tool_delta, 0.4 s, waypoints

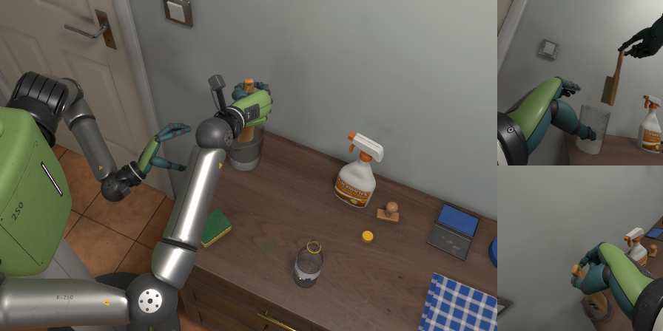R 6 835 766, -17 44 88, 98 1 19, 9, tips 17 31 124, 16 65 125, 7 45 63, -10 43 56, -22 42 51. L -161 1072 753, 97 16 16, 0 70 -71, 95, tips 15 9 124, 21 -102 126, 4 -102 125, -13 -102 122, -28 -101 104. Camera 2049, 1 84 55, 100 -1 0

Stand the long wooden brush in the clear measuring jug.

R502498522499500499491t503520493i503480493m500500500r500500500l501500500 L500500500500500500499t500500500i500500500m500500500r500500499l500500500
